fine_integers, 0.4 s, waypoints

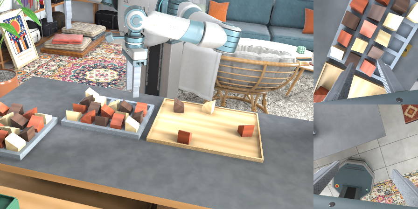R 514 -93 257, 0 0 -100, 0 -100 0, 128. L 569 413 125, 0 0 -100, -47 -88 0, 56. Base. Camera 1329 1114 620, -70 -54 -47, -64 77 7
51373,-9283,25689,31398,-4,-35,12800,56920,41305,12520,30441,-7617,18,5585,0,0,0

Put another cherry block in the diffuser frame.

51379,-9276,25696,31400,-6,-37,12800,55488,57848,11936,31414,481,-58,5585,-1,-15,-4
